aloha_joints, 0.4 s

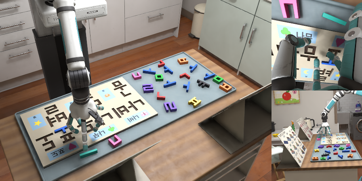R joints 9 60 78 0 41 118, 677 -101 867, 0 0 -100, -61 -80 0, 60, tips 0 -38 147, 110 -36 131, 23 31 147, -22 31 147, -110 -36 132. Torso joints 785. Base. Camera 1432 -268 1698, -68 35 -65, 45 89 1
[0.163, 1.045, 1.369, -0.001, 0.723, 2.059, 0.38, 0.000, -0.038, 0.147, 0.110, -0.036, 0.131, 0.023, 0.031, 0.147, -0.022, 0.031, 0.147, -0.110, -0.036, 0.132, 0.785, 0.000, 0.000, 0.000]

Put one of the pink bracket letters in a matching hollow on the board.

[0.044, 1.200, 1.077, 0.004, 0.861, 1.465, 0.38, 0.000, -0.038, 0.147, 0.114, -0.037, 0.128, 0.023, 0.031, 0.147, -0.023, 0.031, 0.147, -0.113, -0.037, 0.129, 0.785, 0.000, 0.000, 0.000]
